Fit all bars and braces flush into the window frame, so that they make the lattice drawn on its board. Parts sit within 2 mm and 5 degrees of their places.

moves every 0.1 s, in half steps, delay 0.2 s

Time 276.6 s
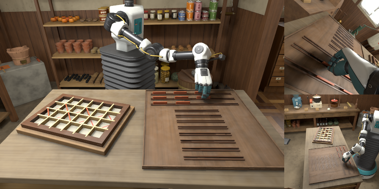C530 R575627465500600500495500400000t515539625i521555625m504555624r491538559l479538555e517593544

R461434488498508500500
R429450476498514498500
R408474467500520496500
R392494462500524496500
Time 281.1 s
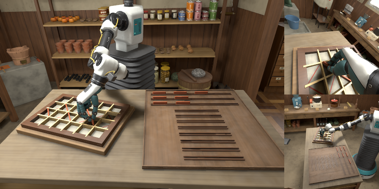C530 R445619416507598484412499452000t515540624i521555625m504555624r491538559l479538555e439595510

R500500504512500507500
R502504500516500509500
R502506498518500509500
R502506498516500507500
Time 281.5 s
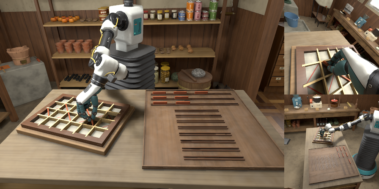C530 R444620416505599489412499452000t516540624i521556625m504554624r491538559l479538555e441595510

R502506500510500505500
R502506502
R500506502
R500504502
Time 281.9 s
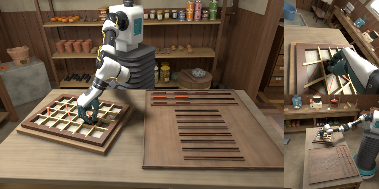C530 R445622416501600498412500452000t515540624i521556625m504554624r491538559l479538555e451592507

R500500504500500500500
hold
hold
Rt500496500i500500499m500501499
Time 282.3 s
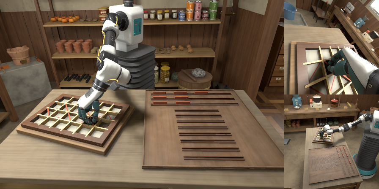C530 R445623416501600498412500452000t515540624i521556625m504554624r491538559l479538555e452592507

Rt502497499i500503500m500503500
Rt503497499i499503500
Rt503497499i499503500m501503500
Rt500494500i500502500m501503499
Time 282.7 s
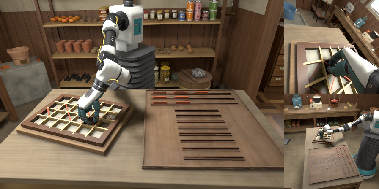C530 R445623416501600498412500452005t516537624i521557625m504556623r491538559l479538555e452592507

Rt498496501m501503500
Rm500503501
Rm499501501
Rt499500500m499501501
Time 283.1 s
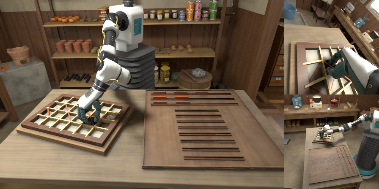C530 R445623416501600498412500452012t516532624i520560625m505559623r491538559l479538555e452592507

Rm499501501
Rm499501501
Rm499500501
hold
R500488504
R500470504m501500499
R515456511500496500500
R545454526500490500500m501500500
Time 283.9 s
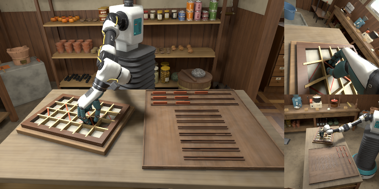C530 R445622416501600499412500452013t516532624i520560625m504559625r491538559l479538555e452592507

R576468540500484500500m500500501
R596482549500480500500i501500500
R601492551500476500500
R605498554500476500500
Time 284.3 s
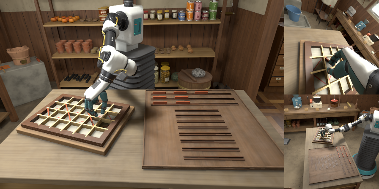C530 R454615420501600498416500446013t516532624i520560625m505559625r491538559l479538555e453593508

R605498554500476500500
R605496552502476500500
R605496554502476500500
R605496552500476500500
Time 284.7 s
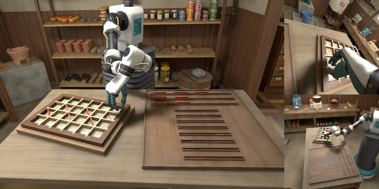C530 R475615430500600498426499433013t516532624i521560625m504559625r491538559l479538555e459601513

R605496552500476500500
R605496552500476500500
R605496552500476500500
R605498554500476500500
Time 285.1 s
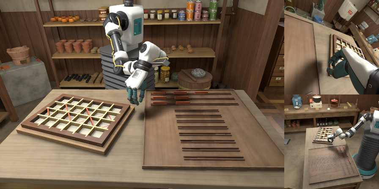C530 R495615439500600499437499422013t516532624i521560625m504559625r491538559l479538555e472606519

R603496553500476500500
R605496552500476500500
R605498552502476500500
R605498552502476500500
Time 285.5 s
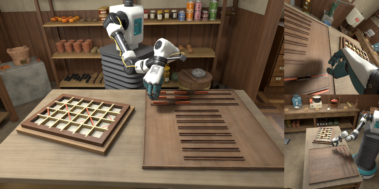C530 R515615449500600499451499413013t516532624i521560625m504559625r491538559l479538555e486609527

R605496552500476498500
R603496553500476500500
R603496553500476500500
R605498554500476500500
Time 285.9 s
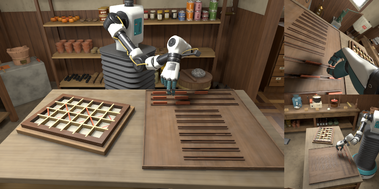C530 R536615459500600500465500406013t516532624i521560625m504559625r491538559l479538555e499607535

R605498552500476498500
R603496551500476498500
R598496549500478500500
R586496545500480500500
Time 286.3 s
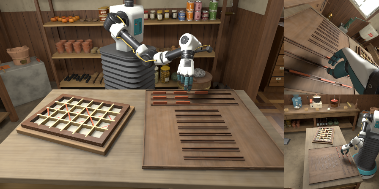C530 R556616468500600500481500402013t516532624i521560625m504559625r491538559l479538555e510603544

R570496536500484500500
R551496527500488498500
R531496518
R515498511500496498500
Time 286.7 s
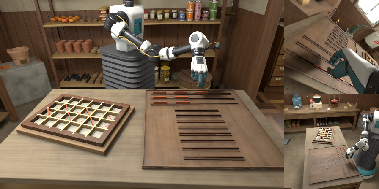C530 R572615476499600500493500400013t516532624i521560625m504559625r491538559l479538555e518598550

R504496504
hold
hold
hold
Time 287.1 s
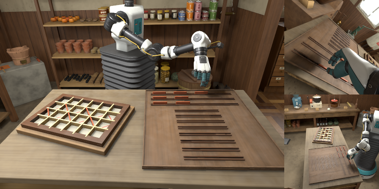C530 R575616478500600500496500400013t516532624i521560625m504559625r491538559l479538555e519596551

hold
R498496502
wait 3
R500510502
R500524502
R500540502
R500544502500502502500
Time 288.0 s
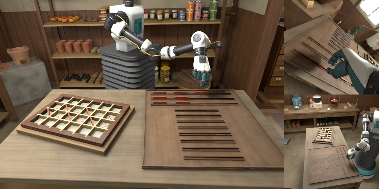C530 R575616477501600500496500400013t516532624i521560625m504559625r491538559l479538555e519597551

R500542504
R498528504
R498514504
hold
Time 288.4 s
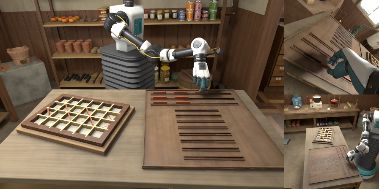C530 R575625477500600500495500400013t516532624i521560625m504559625r491538559l479538555e518599552

R500498502
hold
hold
Rt499506500i500497500m500495499
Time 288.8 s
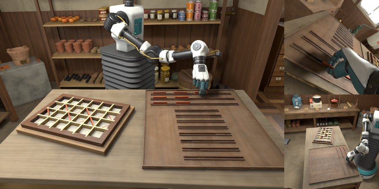C530 R575627477500600500495500400013t516532624i521560625m504559625r491538559l479538555e517600552

hold
Rt500507499i500496499m500495498
Rt501507499i500495499m500495498
Rt502510498i500495499m500495498
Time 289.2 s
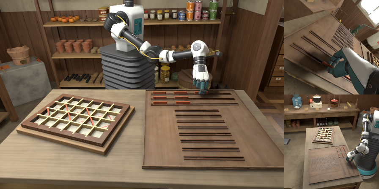C530 R575627477500600500495500400006t515536625i521558625m504556624r491538559l479538555e517600552

Rt502510497m500495497
Rt502513496i499494498m500494497
Rt501513496
Rt501514495
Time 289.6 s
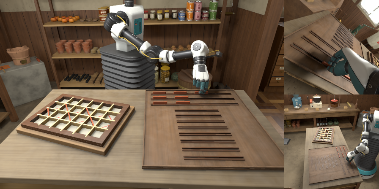C530 R575627477500600500495500400001t515539625i522555625m504554624r491538559l479538555e517600552

hold
hold
R500478504
R498460502
